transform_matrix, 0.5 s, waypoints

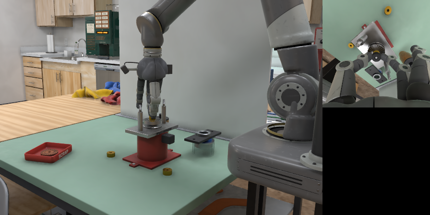R 504 51 169, 1 0 -100, 79 -61 0, 20, tips 0 -22 175, 30 100 174, 0 21 178, -30 96 176. Camera -218 831 415, 64 -74 -22, -75 -66 1
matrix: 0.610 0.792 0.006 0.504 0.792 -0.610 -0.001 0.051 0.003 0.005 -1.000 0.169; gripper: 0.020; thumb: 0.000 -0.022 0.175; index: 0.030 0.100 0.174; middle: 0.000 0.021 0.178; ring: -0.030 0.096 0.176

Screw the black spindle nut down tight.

matrix: 0.752 0.659 0.000 0.502 0.659 -0.752 -0.004 0.049 -0.003 0.003 -1.000 0.170; gripper: 0.030; thumb: 0.000 -0.027 0.175; index: 0.030 0.102 0.174; middle: 0.000 0.025 0.178; ring: -0.030 0.099 0.175
